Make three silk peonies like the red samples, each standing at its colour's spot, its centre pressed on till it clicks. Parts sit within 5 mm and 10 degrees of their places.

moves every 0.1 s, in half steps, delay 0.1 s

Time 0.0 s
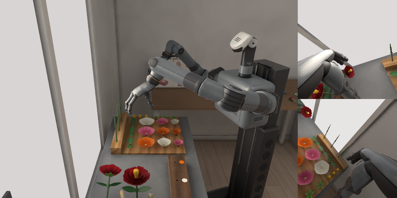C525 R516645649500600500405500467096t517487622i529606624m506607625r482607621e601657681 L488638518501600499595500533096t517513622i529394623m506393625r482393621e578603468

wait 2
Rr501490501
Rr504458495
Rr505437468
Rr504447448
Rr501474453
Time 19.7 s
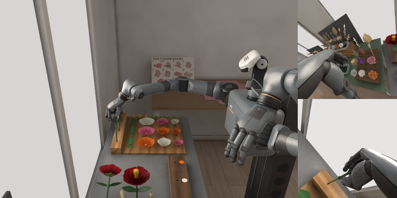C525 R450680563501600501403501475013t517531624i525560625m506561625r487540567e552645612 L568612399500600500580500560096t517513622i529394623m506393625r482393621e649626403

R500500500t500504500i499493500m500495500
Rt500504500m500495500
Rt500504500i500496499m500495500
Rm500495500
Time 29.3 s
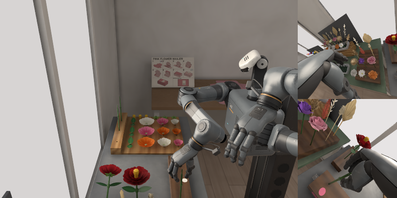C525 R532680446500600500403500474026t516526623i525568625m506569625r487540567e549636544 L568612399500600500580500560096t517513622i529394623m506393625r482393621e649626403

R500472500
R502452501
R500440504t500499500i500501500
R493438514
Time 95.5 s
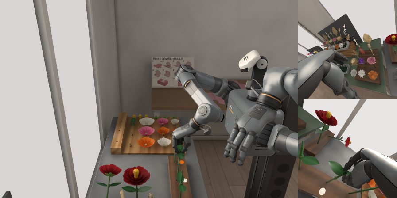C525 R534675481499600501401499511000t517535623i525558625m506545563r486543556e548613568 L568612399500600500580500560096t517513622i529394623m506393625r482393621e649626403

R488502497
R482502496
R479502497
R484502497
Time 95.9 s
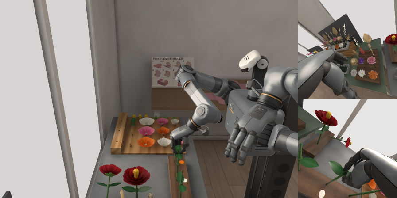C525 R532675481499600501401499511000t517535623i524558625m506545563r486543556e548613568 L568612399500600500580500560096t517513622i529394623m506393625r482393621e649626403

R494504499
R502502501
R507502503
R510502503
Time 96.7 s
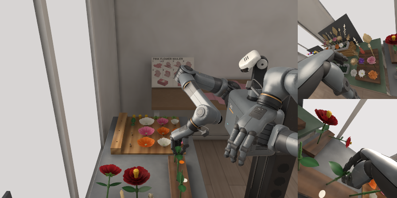C525 R532676481499600501401499511001t517534624i524557625m506545563r486543556e548614568 L568612399500600500580500560096t517513622i529394623m506393625r482393621e649626403

R500510500
R500520500
R502530501
R500536500e496508494
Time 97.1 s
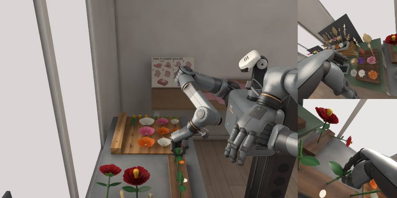C525 R532679481499600501401499511001t517534624i524557625m506545563r486543556e547616567 L568612399500600500580500560096t517513622i529394623m506393625r482393621e649626403

R500538500
R499534502
R502526501
R500518500t502508498i500492497
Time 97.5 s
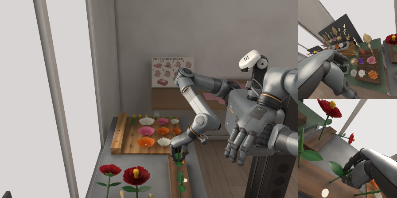C525 R532686481499600501401499511001t517534624i524557625m506545563r486543556e546617566 L568612399500600500580500560096t517513622i529394623m506393625r482393621e649626403

R500510500t501503499i500497499
Rt500499500i500501500
Rt500499500i500501500
Rt500498500i500502500
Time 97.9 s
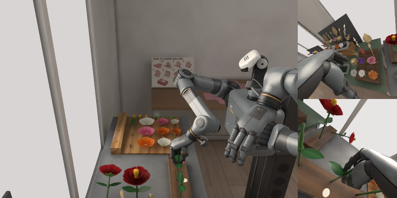C525 R532688481499600501401499511003t516532624i525559625m506545563r486543556e546619566 L568612399500600500580500560096t517513622i529394623m506393625r482393621e649626403

Rt500498500i500502500
Rt500494500i500506500m500500502r500499502
Rt501494500i501508500m500499506r500499505
Ri501506500m500498507r500497507
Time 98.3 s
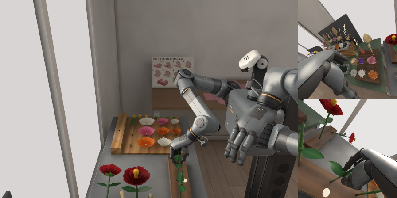C525 R532688481499600501401499511008t516529624i525562625m506545564r487542557e546619566 L568612399500600500580500560096t517513622i529394623m506393625r482393621e649626403

Rt500498500m500499507r500498507
Rm500500506r500499505
Rr500500503
hold
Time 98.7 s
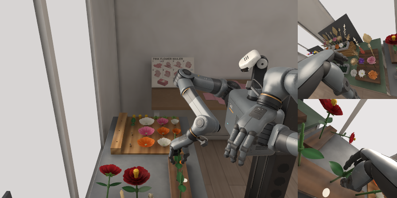C525 R532688481499600501401499511013t517525624i525567625m506544574r487540566e546619566 L568612399500600500580500560096t517513622i529394623m506393625r482393621e649626403

Rm500500501r500500501
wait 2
R500486500
R500470500
R500448500
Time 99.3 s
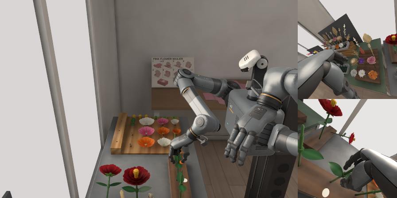C525 R532686481499600501401499511013t517525624i525567625m506543574r487540566e546618566 L568612399500600500580500560096t517513622i529394623m506393625r482393621e649626403

R500434500
R500426500e514464507
R498428504t500499500i500501500
R491432518
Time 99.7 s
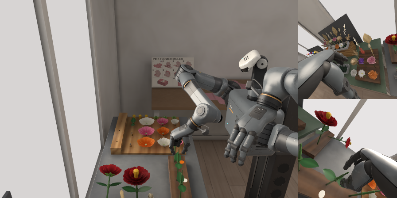C525 R532672481499600501401499511013t517525624i525567625m506543574r487540566e548613568 L568612399500600500580500560096t517513622i529394623m506393625r482393621e649626403

R481446535
R467474560500498500500
R456502577
R450520589500498500500
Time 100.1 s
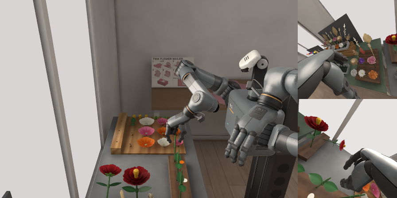C525 R527663490499600501401499510014t516525624i525568625m506543574r487540566e549609577 L568612399500600500580500560096t517513622i529394623m506393625r482393621e649626403

R448528595e510518594
R448532595500498500500e517518590
R449532593e521522586
R449532593500498500500e525524581
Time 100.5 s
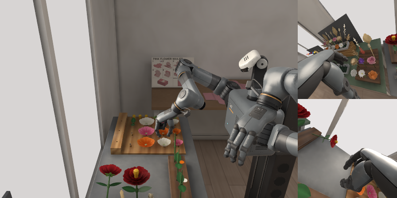C525 R514670512499600501400499509014t516525624i525568625m506543574r487540566e552615601 L568612399500600500580500560096t517513622i529394623m506393625r482393621e649626403

R448532595503496499500e530524576
R448530595e534522572
R448532595500498500500e537522567
R449530593e538522560
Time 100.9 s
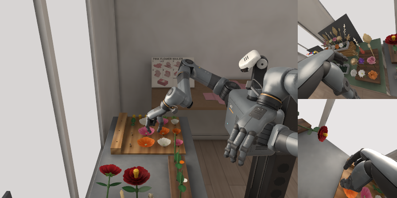C525 R503677532500600501400500506014t516525624i525568625m506543574r487540566e559620617 L568612399500600500580500560096t517513622i529394623m506393625r482393621e649626403

R448532595e538520554
R449530593500498500500e536518544
R446530594e536516541
R449530593499498502500e531516533
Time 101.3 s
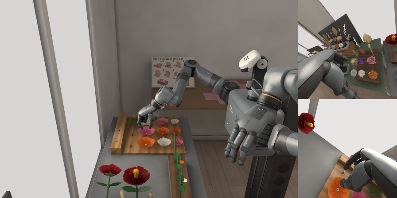C525 R493683550501600501400501505014t516525624i525568625m506543574r487540566e565623625 L568612399500600500580500560096t517513622i529394623m506393625r482393621e649626403

R451532596500498500500e530514530
R455532598500498500500e529514527
R459532598e528512525
R467534602502498501500e527510522
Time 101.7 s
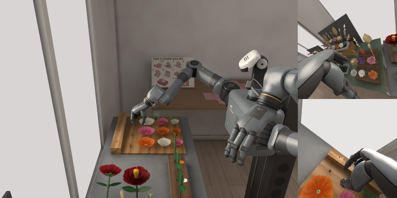C525 R483690571501600501400501504014t516525624i525568625m506543574r487540566e572626631 L568612399500600500580500560096t517513622i529394623m506393625r482393621e649626403

R473534602
R477534602499498502500
R483536605
R485534606500498500500
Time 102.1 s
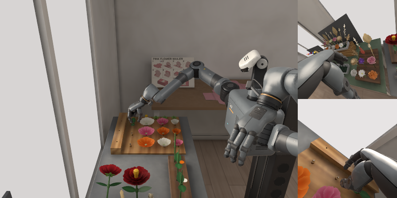C525 R476698596500600501400500502014t516525624i525568625m506543574r487540566e579629637 L568612399500600500580500560096t517513622i529394623m506393625r482393621e649626403

R484534603
R483530596
R485528586e504502502
R490522571
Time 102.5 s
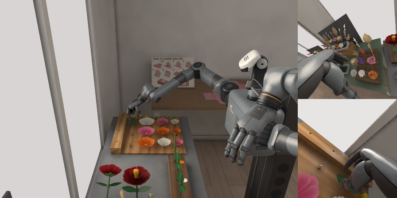C525 R473704614501600501400501501014t516525624i525568625m506543574r487540566e581631639 L568612399500600500580500560096t517513622i529394623m506393625r482393621e649626403

R491516556
R495512538502498501500
R497508521
R497504510500500500500
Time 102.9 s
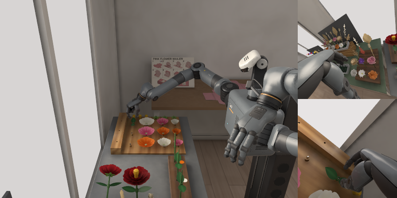C525 R472708625500600501400500500014t516525624i525568625m506543574r487540566e581631638 L568612399500600500580500560096t517513622i529394623m506393625r482393621e649626403

R499500502
hold
hold
hold
R500510500
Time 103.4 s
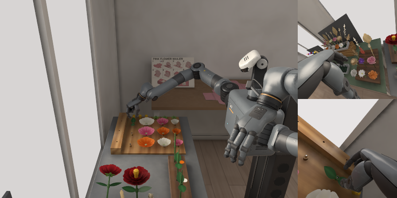C525 R472708626501600501400501501014t516525624i525568625m506543574r487540566e580632638 L568612399500600500580500560096t517513622i529394623m506393625r482393621e649626403

R501522498
R501534498
R500538500
R499538502
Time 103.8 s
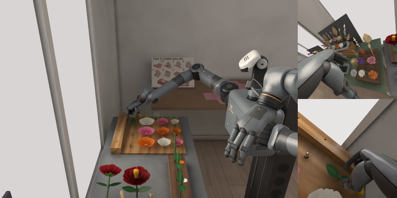C525 R472713625501600501400501501014t516525624i525568625m506543574r487540566e580633638 L568612399500600500580500560096t517513622i529394623m506393625r482393621e649626403

R500534500t500504500i499496500
R500528500t500506500i499494500
R500518500i499494500
Rt500505500i499494500
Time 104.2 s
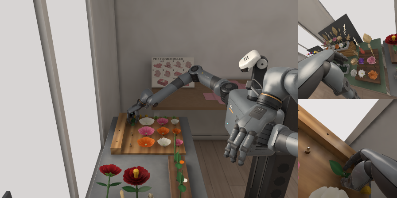C525 R471720626501600501400501501007t517529624i525563625m506543574r487540566e578637638 L568612399500600500580500560096t517513622i529394623m506393625r482393621e649626403

Rt500505500i499494500
Rt500505500i499493500
Rt500505500i499493500
R500500500t501503499i500495498
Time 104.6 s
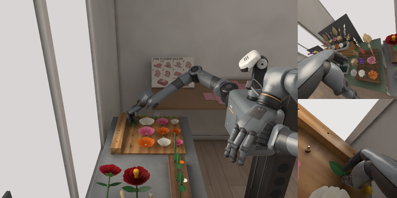C525 R471720625500600501400500501001t516533624i524558626m506543574r487540566e578637638 L568612399500600500580500560096t517513622i529394623m506393625r482393621e649626403

Rt501507497i499492496m500500498r500500499
Rt502511496i499489494m500500497r500500497
hold
Ri499490496m500500497r500500497
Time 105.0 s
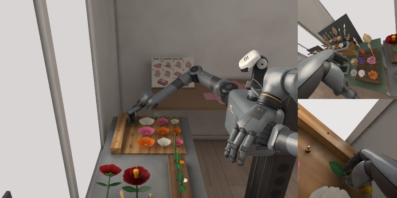C525 R471721625501600501400501501000t516534623i524557625m506544572r487540565e578637638 L568612399500600500580500560096t517513622i529394623m506393625r482393621e649626403

Rm500500497r500500497
R500498500m500500497
R500488500m500500497r500500497
R500474500
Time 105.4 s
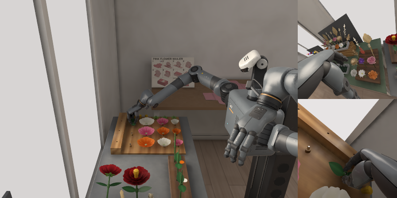C525 R471720625501600501400501501000t516534623i524557625m506544569r487540561e578637638 L568612399500600500580500560096t517513622i529394623m506393625r482393621e649626403

R500462500m500500497r500500497
R502458496t502508498i499491497m500500497
R509462482t502505499i499494498r500501498
R515466460t502504499i499495499m500501499r500502500e512480503
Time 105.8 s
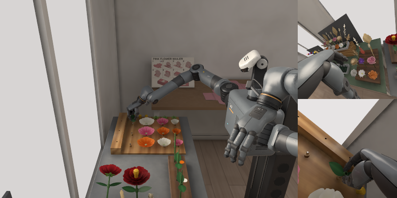C525 R472712624500600501400500501000t516534623i524557625m506544565r487540558e580633639 L568612399500600500580500560096t517513622i529394623m506393625r482393621e649626403

R525464439m500501501e518476504
R532460420500502500500m500500502r500501502
R536458411
R533454407500502500500t502506498i500493497
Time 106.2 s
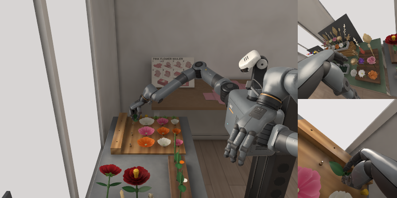C525 R478703608500600501400500502001t516533623i524557625m506544567r487542559e584629640 L568612399500600500580500560096t517513622i529394623m506393625r482393621e649626403

R534456410t502507498i499492497m500500499r500500499
R534456410498502499500t502508498i499492497m500501498r500500498
R535454408498504499500t502510498i499491497
R535456408t502511497i499490496m500501498r500501498
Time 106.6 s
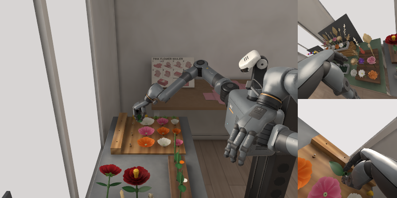C525 R486693589500600501400500504001t516533623i524557625m506545565r487542558e584627639 L568612399500600500580500560096t517513622i529394623m506393625r482393621e649626403

R534456410501502498500e480482486
R535456408501502498500e474480481
R535456408500502500500e472482480
R537456409498504499500
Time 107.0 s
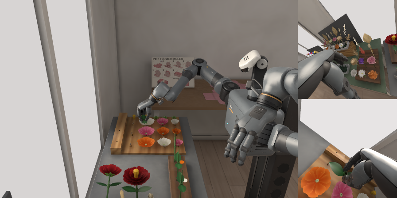C525 R493685572500600501400500505000t516534623i524557625m506545564r486543557e581624637 L568612399500600500580500560096t517513622i529394623m506393625r482393621e649626403

R539454410
R542456413501502498500
R547458416501502498500
R553458417500502500500e469472463
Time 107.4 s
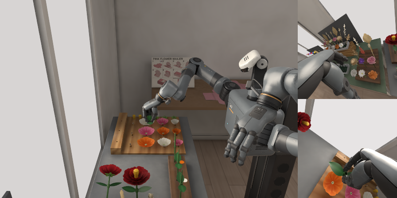C525 R503674550500600501400500508000t516534623i524557625m506545564r486543557e571620629 L568612399500600500580500560096t517513622i529394623m506393625r482393621e649626403

R560458422500502500500
R566458427500502500500
R571460430500504500500
R571462432
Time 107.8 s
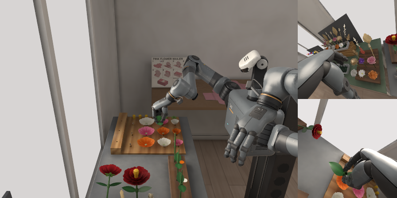C525 R515667536499600501400499510000t516534623i524557625m506545564r486543557e567615623 L568612399500600500580500560096t517513622i529394623m506393625r482393621e649626403

R565464438
R557468445
R548474456499502497500e488470461
R536482466t503508498i499491497e493474468
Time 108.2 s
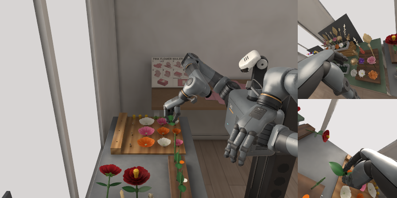C525 R528659524499600501401499511000t516534623i524557625m506545564r486543557e563609613 L568612399500600500580500560096t517513622i529394623m506393625r482393621e649626403

R525486476t503507498
R515492487t503504499i499495498
R507496495m500499502r500499501
Rr500499502
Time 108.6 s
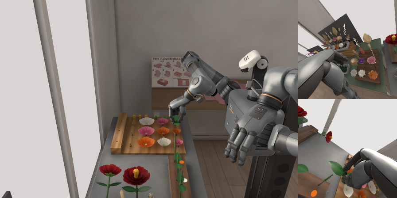C525 R533657519500600501401500512001t517533623i524557625m506545564r486543557e561605608 L568612399500600500580500560096t517513622i529394623m506393625r482393621e649626403

Rm500499503r500499503
hold
R498502499
R499508493
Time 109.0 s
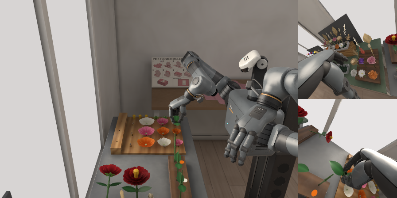C525 R533657519500600501401500512001t517533623i524557625m506544567r487542560e561605608 L568612399500600500580500560096t517513622i529394623m506393625r482393621e649626403

R500518487
R501528479
R501534474
R499530479
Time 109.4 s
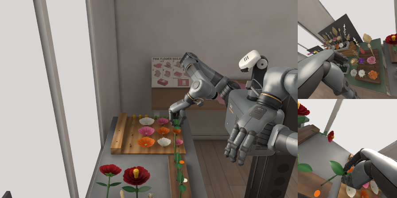C525 R534661516500600501401500512001t517533623i524557625m506544567r487542560e559606605 L568612399500600500580500560096t517513622i529394623m506393625r482393621e649626403

R498522490
R497514496
R496510503
R496508505
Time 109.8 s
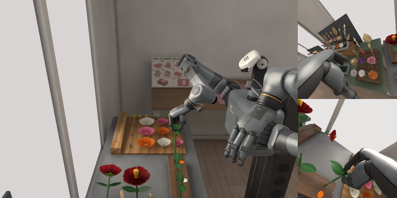C525 R533666514500600501401500512001t517533623i524557625m506544567r487542560e556608602 L568612399500600500580500560096t517513622i529394623m506393625r482393621e649626403

R496508505
R496508505
R496508505
R496508503
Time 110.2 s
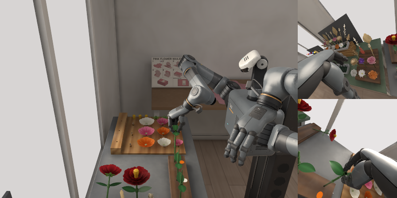C525 R532668515500600501401500512001t517533623i524557625m506544567r487542560e556609603 L568612399500600500580500560096t517513622i529394623m506393625r482393621e649626403

R498508504t500505499
R499508502
R500508500
R501508498
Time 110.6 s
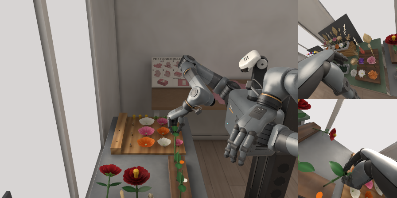C525 R532669515500600501401500512001t516533623i524557625m506544567r487542560e556610603 L568612399500600500580500560096t517513622i529394623m506393625r482393621e649626403

R503508499
hold
hold
hold
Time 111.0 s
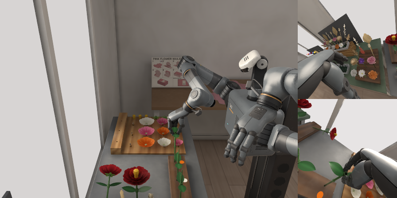C525 R532671515500600501401500512001t516533623i524557625m506544567r487542560e555610603 L568612399500600500580500560096t517513622i529394623m506393625r482393621e649626403

R503508499
R505514498
R504518497
R503516499
R502514501
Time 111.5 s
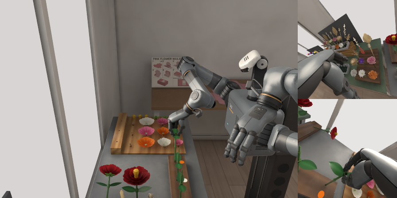C525 R533673514500600501401500512001t516533623i524557625m506544567r487542560e554611602 L568612399500600500580500560096t517513622i529394623m506393625r482393621e649626403

R500510500
R500506500
R500504500
Rt502507498
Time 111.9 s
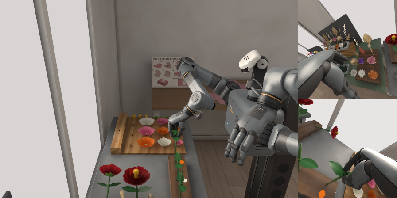C525 R533675514500600501401500512001t516533623i524557625m506544567r487542560e554612602 L568612399500600500580500560096t517513622i529394623m506393625r482393621e649626403

Rt502508498i499493498m500500499r500500499
Rt502509497i499492497m500501498r500500498
R502494501t502510497i499490496
R504488502t503510497m500501498r500501498e506488501
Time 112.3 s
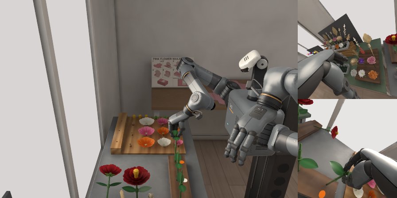C525 R533675514500600501401500512000t516534623i524557625m506544566r487542558e554612602 L568612399500600500580500560096t517513622i529394623m506393625r482393621e649626403

R510490503t503508498i499491497m500500498
R516496503t503505499i500495499m500500499
R513504504t502504499i499496499m500499501r500499501
R505508503m500499502r500499502
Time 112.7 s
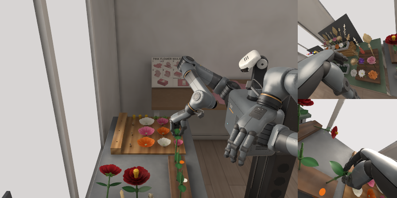C525 R535674515500600501401500512001t517534623i524558625m506545564r486543557e555611602 L568612399500600500580500560096t517513622i529394623m506393625r482393621e649626403

R498510499m500500503
R490506497t501505499i499493498
R486502498m500500501
R484502497t501507498i499492497m500500499
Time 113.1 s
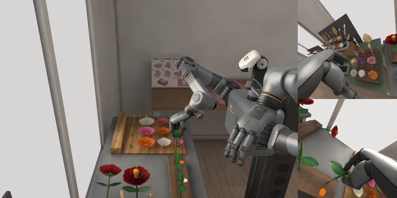C525 R534675515500600501401500512001t517533623i524557625m506545567r487542559e554611602 L568612399500600500580500560096t517513622i529394623m506393625r482393621e649626403

R482502496t502508498m500500498r500500499
R484502497t502510497i499492497r500501498
Rt502511497i499491497m500500498
R502500501t502507498i499494498
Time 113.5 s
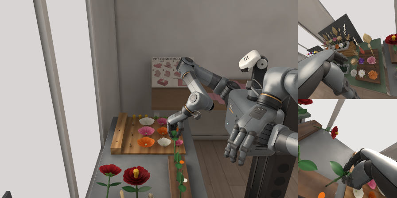C525 R531675514501600501401500512001t516533623i524556625m506545565r487542558e554612601 L568612399500600500580500560096t517513622i529394623m506393625r482393621e649626403

R507502503t503508498
R512502503
Rt502505499i499496499m500500501r500499501
Rm500500502
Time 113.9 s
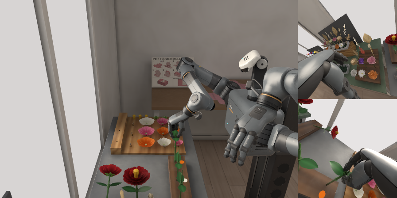C525 R533676514500600501401500512001t517533623i524557625m506544564r486543557e554612602 L568612399500600500580500560096t517513622i529394623m506393625r482393621e649626403

R500500500r500499502
Rm500500502
R500502500
R500510500
